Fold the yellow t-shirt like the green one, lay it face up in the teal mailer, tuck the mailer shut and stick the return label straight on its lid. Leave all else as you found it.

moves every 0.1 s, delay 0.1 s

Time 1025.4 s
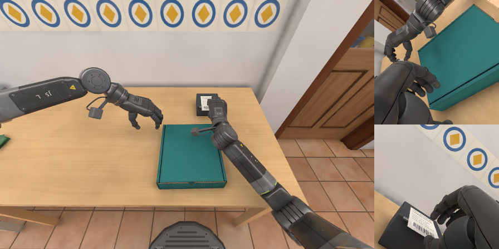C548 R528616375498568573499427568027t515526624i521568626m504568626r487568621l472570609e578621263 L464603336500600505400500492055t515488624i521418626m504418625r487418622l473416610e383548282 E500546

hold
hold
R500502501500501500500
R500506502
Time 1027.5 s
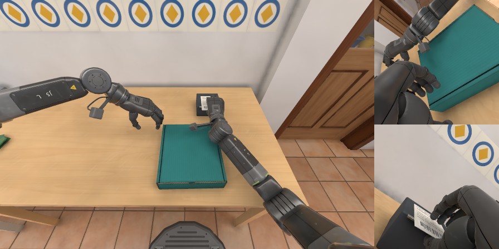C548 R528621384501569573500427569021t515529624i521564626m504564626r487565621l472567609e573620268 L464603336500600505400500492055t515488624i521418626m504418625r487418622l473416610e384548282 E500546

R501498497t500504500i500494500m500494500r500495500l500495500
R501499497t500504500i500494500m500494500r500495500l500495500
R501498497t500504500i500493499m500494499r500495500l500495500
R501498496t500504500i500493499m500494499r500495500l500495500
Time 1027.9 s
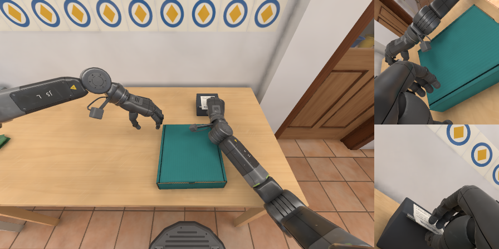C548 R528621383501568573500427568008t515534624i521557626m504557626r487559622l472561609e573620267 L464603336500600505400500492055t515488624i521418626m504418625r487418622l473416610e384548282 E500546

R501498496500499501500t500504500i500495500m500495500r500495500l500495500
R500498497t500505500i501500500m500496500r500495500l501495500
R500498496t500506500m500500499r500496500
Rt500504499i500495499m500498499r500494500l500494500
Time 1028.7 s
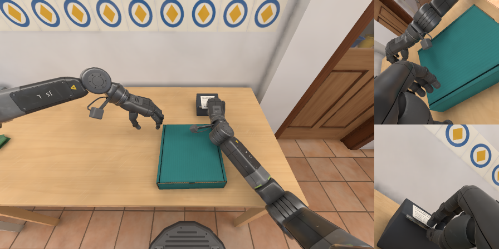C548 R528620382499568574500426568000t515539624i521552626m504553626r487550622l472549609e574620267 L464603336500600505400500492055t515488624i521418626m504418625r487418622l473416610e384548282 E500546

hold
Ri500492497
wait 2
R501499499
R501498501499501500500
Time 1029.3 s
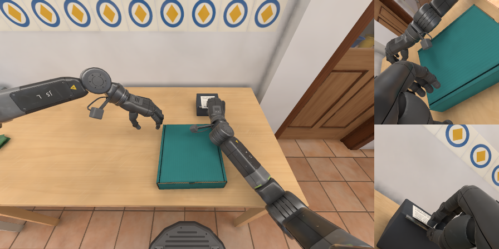C548 R528620382500568574500426568000t515539624i521552626m504552625r487550622l473549609e574620267 L464603336500600505400500492055t515488624i521418626m504418625r487418622l473416610e384548282 E500546

R501496502
R501494503499501500500
R501493504
R501492504
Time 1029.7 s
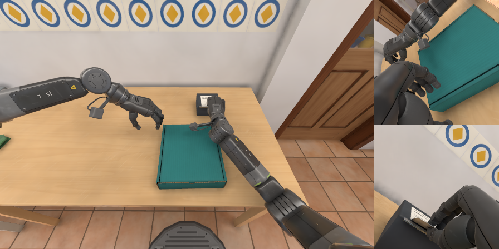C548 R528618384501568573500427568000t515539624i521551625m504551625r487550622l472549609e574619269 L464603337500600505400500492055t515488624i521418626m504418625r487418622l473416610e384548283 E500546

R501492504m500497499r501496498
R501491504
R501491503
R501492502
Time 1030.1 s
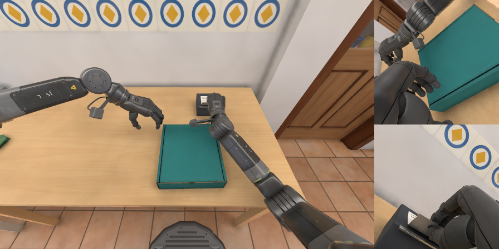C548 R528615385501569573500427569000t515540624i521551625m503551625r488547621l472549609e574618271 L464603337500600505400500492055t515488624i521418626m504418625r487418622l473416610e384548283 E500546

R501492501r500500501
R501494501
R501496500
Rr500499499
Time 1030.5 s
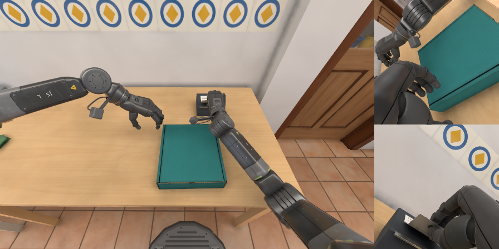C548 R528613386501569573500427569000t515540624i521551625m503551625r488547622l472549609e574617272 L464603336500600505400500492055t515488624i521418626m504418625r487418622l473416610e384548282 E500546

hold
hold
R501495500
R501492502
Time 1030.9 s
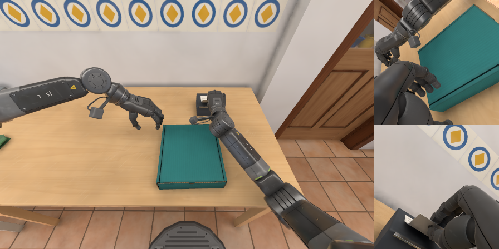C548 R528612386500569573500427569000t515540624i521551625m503551625r488546620l472549609e574617272 L464603336500600505400500492055t515488624i521418626m504418625r487418622l473416610e384548282 E500546

R501488503
R501487503
R500485502e504493508
R501484501
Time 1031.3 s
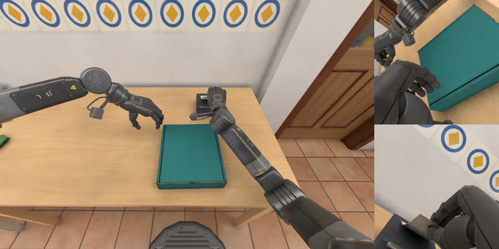C548 R528607387501568573500427568000t515540624i521551625m503551625r488546620l472549609e574615275 L464603336500600505400500492055t515488624i521418626m504418625r487418622l473416610e384548282 E500546

R501484500
R501483500
R501483499
R501484499501500500500
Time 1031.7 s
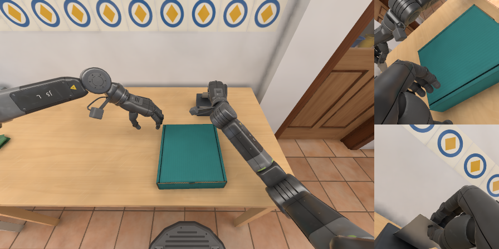C548 R528601388501569573500427569000t515540624i521551625m503551625r488546620l472549609e575613277 L464603336500600505400500492055t515488624i521418626m504418625r487418622l473416610e384548282 E500546

R501484498
R500485498
R501488498
R500490497
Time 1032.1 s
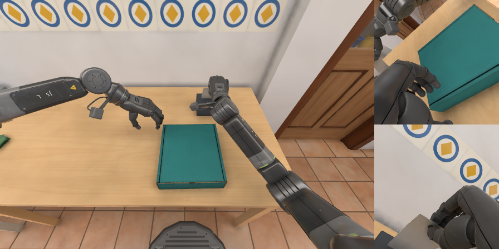C548 R528596387500568573500427568000t515540624i521551625m503551625r488546620l472549609e576611279 L464603336500600505400500492055t515488624i521418626m504418625r487418622l473416610e383548282 E500546

R501493498
hold
hold
hold
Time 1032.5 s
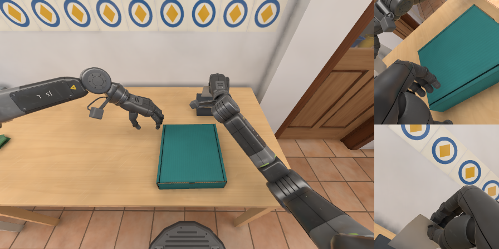C548 R528594387500568573500427568000t515540624i521551625m503551625r488546620l472549609e576611280 L464603336500600505400500492055t515488624i521418626m504418625r487418622l473416610e383548282 E500546

R499499492
R497498486
R496497481500499500500
R496497479e505504493
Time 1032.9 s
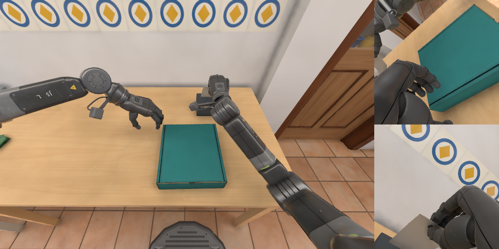C549 R527594383500568573500427568000t515540624i521551625m503551625r488546620l472549609e576612277 L464603336500600505400500492055t515488624i521418626m504418625r487418622l473416610e383548282 E500546

R494498476e504505492
R494498475
R493499474
R492498473
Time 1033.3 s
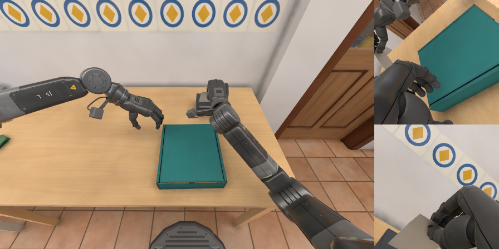C548 R524593373500568573500427568000t515540624i521551625m503551625r488546620l472549609e577615273 L464603336500600505400500492055t515488624i521418626m504418625r487418622l473416610e383548282 E500546

R491499472
R490499470
R490499470500499500500
R489499470e498507489
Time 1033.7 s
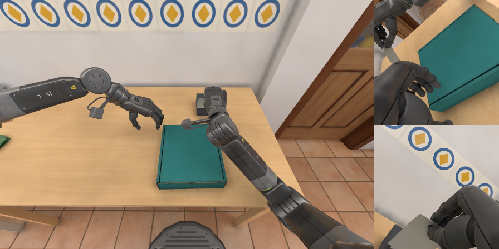C548 R520593361499568573499427568000t515540624i521551625m503551625r488546620l472549609e575619268 L464603336500600505400500492055t515488624i521418626m504418625r487418622l473416610e384548282 E500546

R489500470e497507489
R488501470t501510497i499492497m501496498e494508488
R488503470
R488503471
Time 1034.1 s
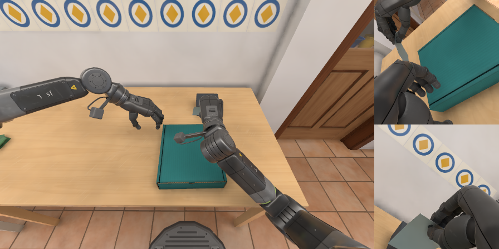C548 R515594349499568574499426568000t515540624i520551626m504551625r488546620l472549609e573623263 L464603337500600505400500492055t515488624i521418626m504418625r487418622l473416610e384548283 E500546

R488504472499499501500
R488504474
R488504476
R488505477e493506489
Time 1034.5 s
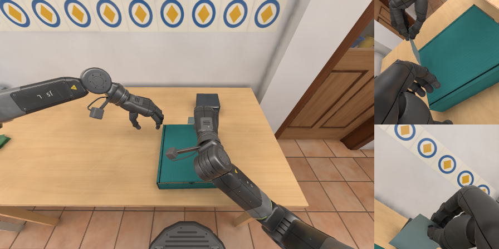C548 R509596338498568573499427568000t515540624i520551626m504552625r488546620l472549609e569626257 L464603337500600505400500492055t515488624i521418626m504418625r487418622l473416610e384548283 E500546

R489505479
R491505481
R492504483
R493503486
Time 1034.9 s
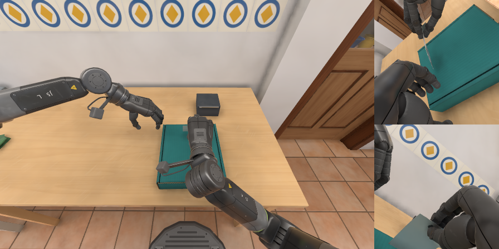C548 R505598330498568573499427568000t515540624i520551626m504552625r488546620l472549609e566628252 L464603337500600505400500492055t515488624i521418626m504418625r487418622l473416610e384548283 E500546

R496501491
hold
hold
hold
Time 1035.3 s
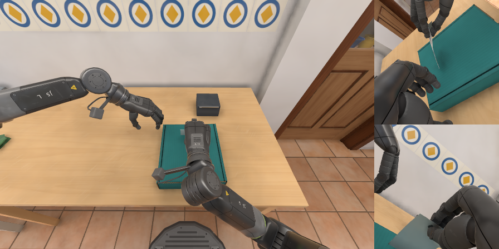C548 R504599328498568573499427568000t515540624i520551626m504552625r488546620l472549609e565629251 L464603337500600505400500492055t515488624i521418626m504418625r487418622l473416610e384548283 E500546

hold
R501502500
R501506499500499499500
R501508498
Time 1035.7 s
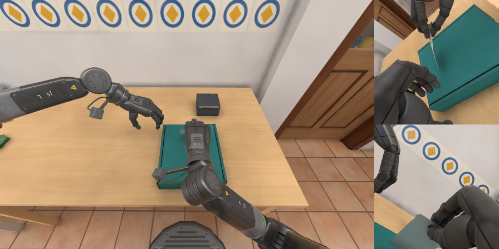C548 R504600328498568573498427568000t515540624i520551626m504552625r488546620l472549609e566629250 L464603337500600506400500492055t515488624i521418626m504418625r487418622l473416610e384548283 E500546

R501508498
R501508497
R501508496501500500500
R501508493
